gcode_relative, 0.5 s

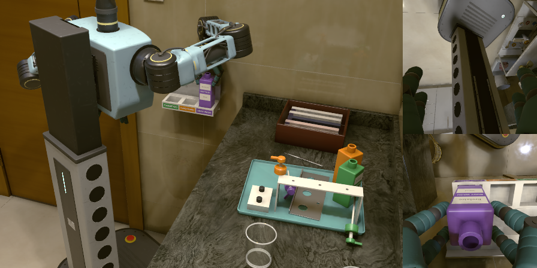R 485 16 932, -1 1 -100, -46 89 1, 45, tips 19 -30 130, 19 31 131, -19 32 131, -19 -30 131. L 156 229 790, -41 -39 -82, 54 -83 13, 112, tips 19 66 131, 19 -66 131, -19 -66 131, -19 66 131. Base. Camera -650 -1152 1644, 59 63 -51, 73 -68 1

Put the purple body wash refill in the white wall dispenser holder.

T1 G91 G1 X0.0 Y0.5 Z-11.9 A0.0 B0.0 C0.0 S30.8
